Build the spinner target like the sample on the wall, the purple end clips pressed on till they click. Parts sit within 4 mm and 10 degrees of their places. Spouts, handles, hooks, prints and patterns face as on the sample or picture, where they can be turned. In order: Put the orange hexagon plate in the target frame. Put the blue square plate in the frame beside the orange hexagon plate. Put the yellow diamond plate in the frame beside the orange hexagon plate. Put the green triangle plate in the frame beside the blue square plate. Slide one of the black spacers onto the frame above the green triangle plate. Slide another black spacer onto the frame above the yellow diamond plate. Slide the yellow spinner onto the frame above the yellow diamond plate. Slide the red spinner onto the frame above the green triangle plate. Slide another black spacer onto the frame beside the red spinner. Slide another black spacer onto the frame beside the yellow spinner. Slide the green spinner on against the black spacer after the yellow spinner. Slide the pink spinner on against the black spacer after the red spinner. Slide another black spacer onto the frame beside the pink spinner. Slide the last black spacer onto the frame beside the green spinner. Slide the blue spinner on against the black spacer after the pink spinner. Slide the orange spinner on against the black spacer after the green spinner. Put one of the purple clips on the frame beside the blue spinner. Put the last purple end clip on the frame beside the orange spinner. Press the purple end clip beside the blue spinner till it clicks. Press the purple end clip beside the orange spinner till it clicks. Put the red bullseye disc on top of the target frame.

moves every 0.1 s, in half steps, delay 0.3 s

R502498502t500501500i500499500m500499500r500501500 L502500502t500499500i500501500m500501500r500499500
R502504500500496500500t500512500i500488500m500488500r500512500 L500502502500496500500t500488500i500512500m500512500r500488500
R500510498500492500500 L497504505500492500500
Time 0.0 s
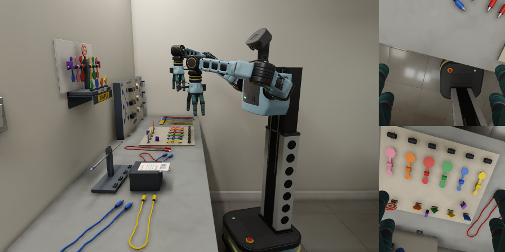C514 R480543653500600500525500403112t519434631i519566631m481566631r481434631e527502712 L504560557500600500475500597112t519566631i519434631m481434631r481566631e573516525

R497524495500484502500t500511500i500489500m500489500r500511500 L491510508500484500500t500489500i500511500m500511500r500489500
R494536489500474502500t500511499i500490499m500490499r500510499 L485518514498474502500t500489500i500511500m500511500r500489500
R491550486498464502500t500511500i500489500m500490500r500511500 L479526517498466502500t500489500i500511500m500511500r500489500
R490556484498460502500t500511500i500489500m500489500r500511500 L476528520498460502500t500489500i500511500m500511500r500489500
R490560484499458504500t500512500i500489500m500489500r500511500 L476530520498458502500t500489500i500511500m500511500r500489500
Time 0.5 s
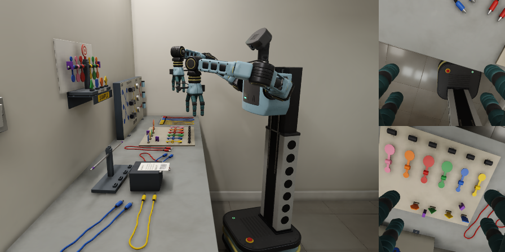C514 R479546652500600500534500406087t519449631i519552632m481552632r481448632e526503712 L502561558500600500466500594088t519551631i519448631m481448631r481553631e571517526

R490560484499458504500t500511500i500489500m500489500r500511500 L476530520498456502500t500489500i500511500m500511500r500489500
R490560484499456504500t500512500i500489500m500489500r500511500 L476530520499456504500t500489500i500511500m500511500r500489500
R490560484500456502500t500512500i500488500m500488500r500512500 L476530520499456504500t500488500i500511500m500511500r500489500
R488560484500456502500t500512500i500488500m500488500r500512500 L474532522499458504500t500488500i500512500m500512500r500488500
R488560482499458504500t500513500i500488500m500488500r500512500 L474530520498458502500t500487500i500512500m500512500r500488500
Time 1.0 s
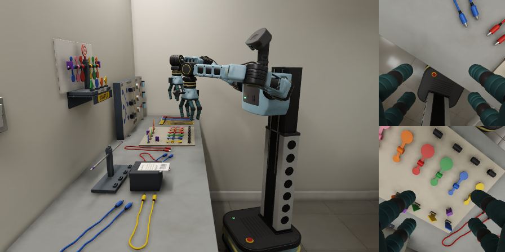C514 R477560648498600499562501422053t519467631i519536631m481536631r481464631e523509711 L496568562499600498438501578054t519534631i519464632m481464632r481536632e566518530

R488558484499458504500t500508500i500487500m500487500r500513500 L474530520498458502500t500489499i500513499m500513499r500487499
R490554484499460504500t500506500i500492500m500489500r500508500 L478528519498460502500t500494499i500509499m500509499r500489499
R493546487498466502500t500503500i500494500m500494500r500506500 L481524516498466502500t500496500i500506500m500506500r500494500
R496532491498476502500t500504499i500494498m500495498r500506498 L486516511498474502500t500499500i500501500m500501500r500499500
R499520494500486502500t500510496i500485494m500486494r500515494 L493510508t500492497i500511496m500511496r500489496
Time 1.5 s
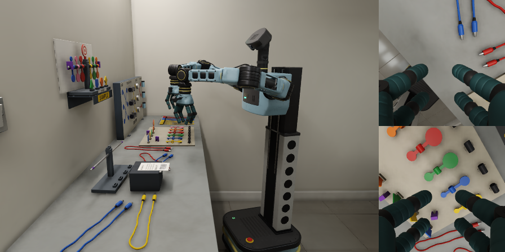C514 R473573644496600498584502446020t519483631i519519632m481519632r481481632e520515709 L490575567498600497416500554020t519517631i519480631m481480631r481520631e561520535

Rt500501500i500498500m500499500r500502500 L499504504500494502500t500499500i500502500m500502500r500498500
R502502500500498500500t500497501 L502500502t500494498i500511496m500511496r500489496
Rt500495502 Lt500490496i500516493m500516493r500484493
Lt500503501i500498501m500498501r500503501
hold
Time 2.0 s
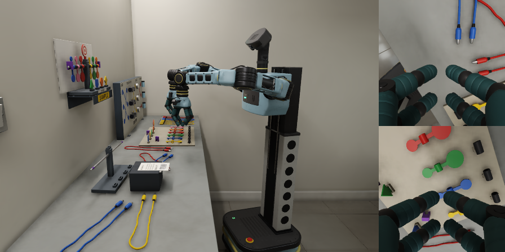C514 R473578643496600498590503456008t519487630i519512630m481512630r481488630e519517708 L488578568498600496410500544009t519512630i519487630m481487630r481512630e559521537

Li500491504
hold
R504498501 L506498501m500498501r500502501
hold
hold
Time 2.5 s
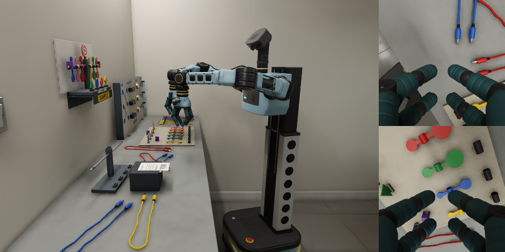C514 R472578643496600497590503456013t519485631i519514631m481515631r481486631e519517708 L488578568497600496410499544013t519515631i519486631m481486630r481514630e559521537

L502498500
hold
hold
B501500499
B507499492
B518498481
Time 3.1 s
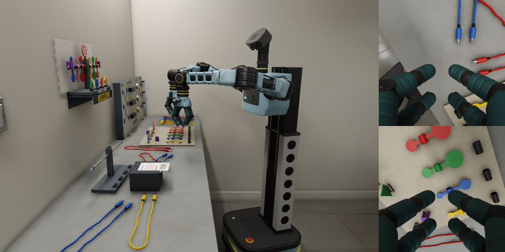C514 R473578643496600497590503456013t519485631i519514631m481515631r481486631e519517708 L488578568497600496410499544013t519515631i519485631m481485631r481515631e559521537

B529496469
R492504502 B538494460
B543493454
B544493453
B541493456
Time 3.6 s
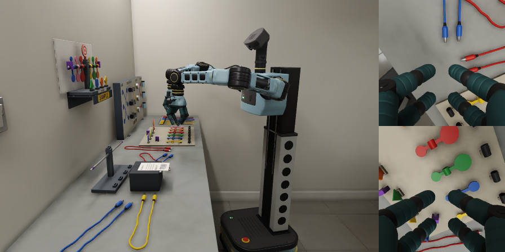C514 R465577651495600498587503450013t519485631i519514631m481515631r481486631e513518714 L475578575497600497413499550013t519515631i519485631m481485631r481515631e539521541

B534494463
B525496472
B514498484
hold
hold
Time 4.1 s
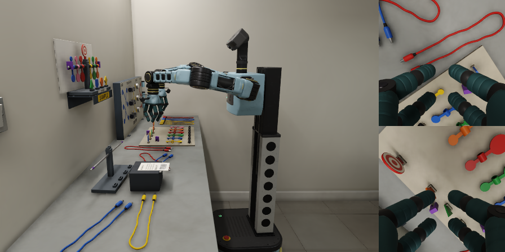C514 R446578674496600498578502437013t519485631i519514631m481515631r481486631e506517728 L444578598497600497422500563013t519515631i519485631m481485631r481515631e505521552

hold
hold
hold
hold
hold
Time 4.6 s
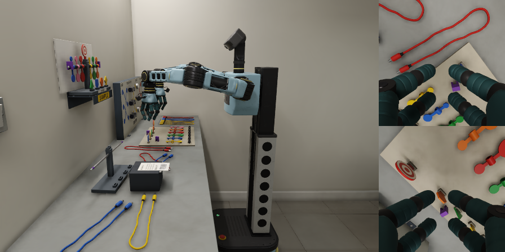C514 R446577676495600499577503436013t519485631i519514631m481515631r481486631e506517728 L443577600496600497424499564013t519515631i519485631m481485631r481515631e504521553

hold
R502504500500496500500 L504502501500496500500
R498512498500490500500 L501510506500490500500
R493524497500480502500 L496522511500480502500
R489534496500470502500 L493530516498470502500
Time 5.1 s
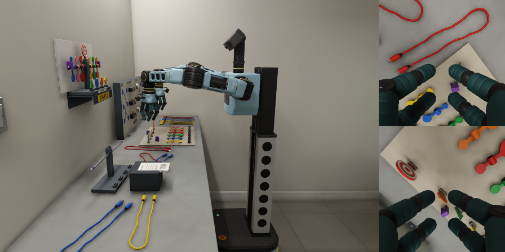C514 R445578677495600498577503436013t519485631i519514631m481515631r481486631e505517728 L442578600497600497423499564013t519515631i519485631m481485631r481515631e503521553

R487542495501464504500 L494536518498464502500
R487546495501460504500 L494540520498460502500
R487546495501458504500 L492542522500458502500
R487548495501458504500 L492542522501458504500
R485548495499458504500 L492542522501458504500
